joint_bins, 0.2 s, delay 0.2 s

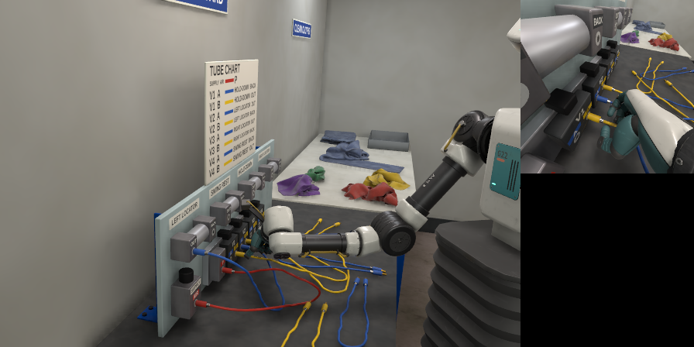R joints 29 7 63 -40 -85 127, 545 -431 908, 45 -24 -86, -48 -88 0, 10, tips 18 29 106, 18 65 108, 6 44 74, -10 40 66, -21 40 59. Torso joints 425. Base. Camera 814 812 1510, -22 -94 -26, -97 22 3

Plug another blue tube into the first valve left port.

115 141 156 161 129 77 26 128 128 128 128 128 128 128 128 128 128 128 128 128 128 128 128 128 128 128
